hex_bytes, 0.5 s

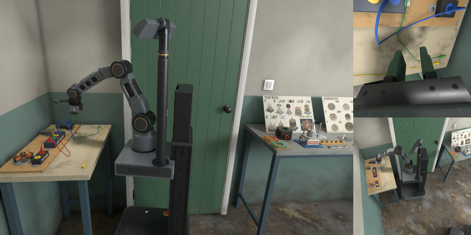R -637 472 1345, -25 93 27, -31 -34 89, 30. Base. Camera 631, 1 32 95, 100 -5 0

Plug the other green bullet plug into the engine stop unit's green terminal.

593A018FA6EA6053FFAF7800800800
